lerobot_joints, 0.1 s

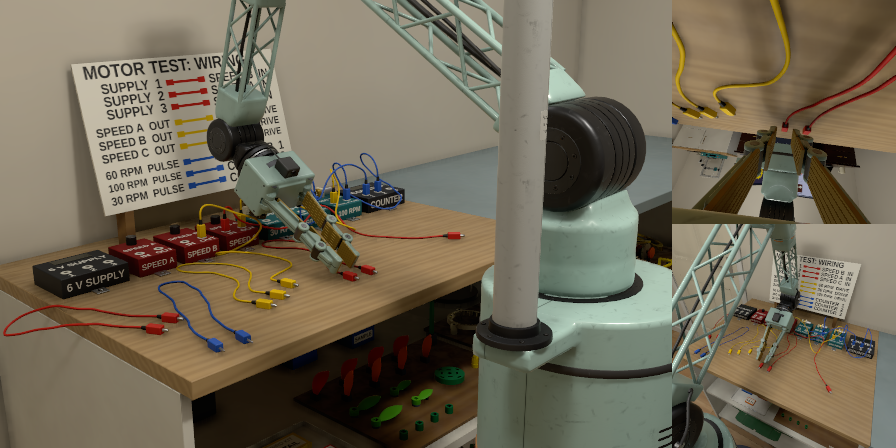R joints -2 51 110 2 77 1, 469 24 39, -85 1 -53, -1 -100 0, 30. Torso joints 47. Camera -522 988 489, 69 -67 -27, -70 -71 -2
{"j1.pos": -1.7, "j2.pos": 51.0, "j3.pos": 110.4, "j4.pos": 1.9, "j5.pos": 76.8, "j6.pos": 0.6, "grip.pos": 17, "t1.pos": 46.6}

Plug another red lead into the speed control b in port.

{"j1.pos": -1.7, "j2.pos": 51.5, "j3.pos": 111.3, "j4.pos": 1.9, "j5.pos": 75.2, "j6.pos": 0.6, "grip.pos": 17, "t1.pos": 46.6}
